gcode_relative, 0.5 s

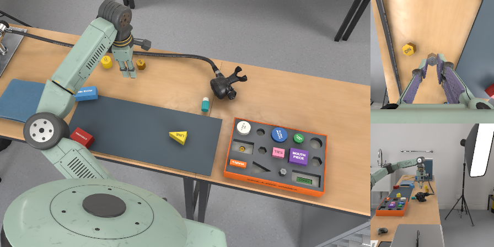R 722 207 67, 0 0 -100, -99 -16 0, 21. Camera 88 -147 1000, 45 12 -89, 22 -98 -2

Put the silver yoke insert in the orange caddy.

G91 G1 X-5.8 Y-15.0 Z2.7 A0.0 B0.0 C0.0 S11.4
